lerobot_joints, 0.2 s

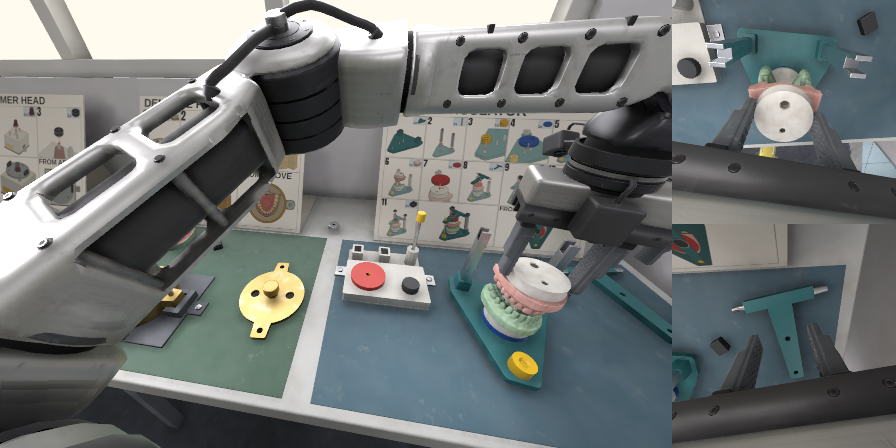R joints 93 34 -75 56 82 -105 -5, 574 -292 69, 0 0 -100, 44 -90 0, 50. L joints 114 -8 -95 68 116 -92 74, 404 -112 119, -1 0 -100, -2 -100 0, 59. Torso joints 237. Base. Camera 121 36 328, 75 33 -57, 40 -91 0
{"right_j1.pos": 92.6, "right_j2.pos": 34.2, "right_j3.pos": -75.3, "right_j4.pos": 56.0, "right_j5.pos": 82.4, "right_j6.pos": -104.7, "right_j7.pos": -4.9, "right_grip.pos": 45, "left_j1.pos": 114.4, "left_j2.pos": -7.9, "left_j3.pos": -94.5, "left_j4.pos": 68.3, "left_j5.pos": 115.9, "left_j6.pos": -91.9, "left_j7.pos": 74.2, "left_grip.pos": 54, "t1.pos": 236.7, "forward.pos": 0.0, "left.pos": 0.0, "turn_left.pos": 0.0}

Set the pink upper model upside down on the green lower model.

{"right_j1.pos": 92.6, "right_j2.pos": 34.3, "right_j3.pos": -75.2, "right_j4.pos": 56.1, "right_j5.pos": 82.5, "right_j6.pos": -104.6, "right_j7.pos": -4.7, "right_grip.pos": 45, "left_j1.pos": 114.3, "left_j2.pos": -7.8, "left_j3.pos": -94.6, "left_j4.pos": 68.3, "left_j5.pos": 115.7, "left_j6.pos": -91.8, "left_j7.pos": 74.2, "left_grip.pos": 45, "t1.pos": 236.8, "forward.pos": 0.1, "left.pos": 0.0, "turn_left.pos": 0.0}
